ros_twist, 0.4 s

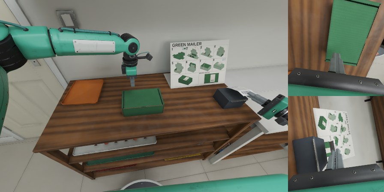R 492 -579 135, 90 44 -1, 1 -1 100, 0. L 610 15 148, 0 0 -100, -100 -4 0, 0. Base. Head -5 45. Camera 135 -9 527, 71 -6 -71, -8 -100 0

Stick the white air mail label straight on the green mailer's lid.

right_twist: {linear: {x: 0.060, y: 0.181, z: 0.032}, angular: {x: 0.00, y: 0.41, z: 0.03}}
right_gripper: {position: 0.000}
left_twist: {linear: {x: 0.000, y: 0.000, z: 0.000}, angular: {x: 0.00, y: 0.00, z: 0.00}}
left_gripper: {position: 0.000}
cmd_vel: {linear: {x: 0.000, y: 0.000}, angular: {z: 0.000}}
head: {pan: 0.00, tilt: 0.00}
